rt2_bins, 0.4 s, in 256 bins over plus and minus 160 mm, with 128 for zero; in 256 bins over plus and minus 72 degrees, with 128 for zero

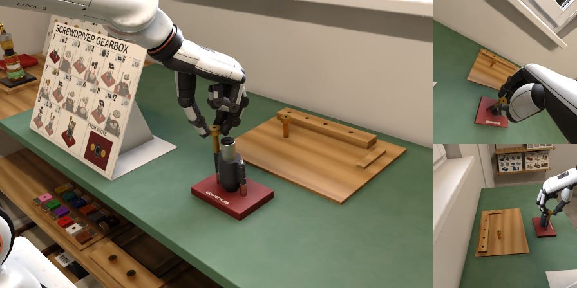R 525 -19 151, 0 1 -100, 96 -29 0, 15, tips 22 48 176, 34 84 178, 9 86 178, -15 60 80, -31 60 72. Base. Camera -20 -633 566, 58 65 -49, 71 -70 -8

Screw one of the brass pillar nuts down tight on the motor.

0 129 128 128 128 128 83 254 128 128 128 128 128 128 128 128 128 128 128 128 128 128 128 128 128 128
